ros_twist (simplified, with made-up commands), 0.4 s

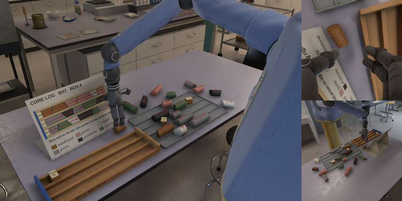R 780 -199 112, -1 0 -100, -78 62 1, 52, tips 0 -38 177, 15 37 178, -15 37 178. Base. Camera 101 650 857, 42 -75 -51, -87 -49 0

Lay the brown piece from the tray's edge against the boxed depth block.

twist: {linear: {x: 0.033, y: -0.069, z: -0.016}, angular: {x: 0.00, y: 0.00, z: 1.03}}
gripper: {position: 0.052}
thumb: {thumb_x: 0.000, thumb_y: 0.000, thumb_z: 0.000}
index: {index_x: 0.000, index_y: 0.000, index_z: 0.000}
middle: {middle_x: 0.000, middle_y: 0.000, middle_z: 0.000}
cmd_vel: {linear: {x: 0.000, y: 0.000}, angular: {z: 0.000}}
